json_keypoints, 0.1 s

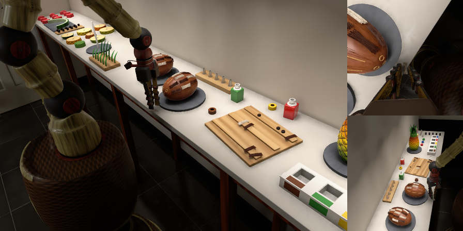R 354 82 890, 1 0 -100, -72 -69 -1, 22. Base. Camera 48 -921 1510, 30 77 -55, 90 -43 -11
{"arm": {"points": [352.9, 82.2, 1010.0, 369.2, 96.9, 890.2, 338.9, 68.0, 889.9]}, "base": [0.0, 0.0, 0.000]}

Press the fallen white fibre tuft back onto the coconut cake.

{"arm": {"points": [353.0, 82.3, 1010.2, 369.3, 97.0, 890.3, 339.0, 68.0, 890.0]}}
